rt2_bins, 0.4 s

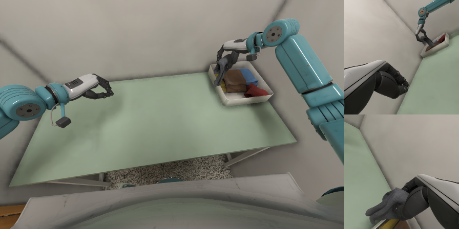R 611 -280 987, 12 7 -99, 85 51 13, 20, tips 15 27 124, 21 61 125, 4 65 125. L 480 211 986, 36 -30 -88, -67 57 -47, 0, tips 14 -42 123, 22 -50 125, 4 -50 126. Base. Head -5 58. Camera 136 -6 1349, 53 -5 -85, -9 -100 0

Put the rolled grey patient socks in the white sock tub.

0 146 102 129 127 127 98 205 128 128 128 128 128 128 128 128 128 128 128 128 128 128 128 255 128 128 128 128 128 128 128 128 128 128 128 128 128 128
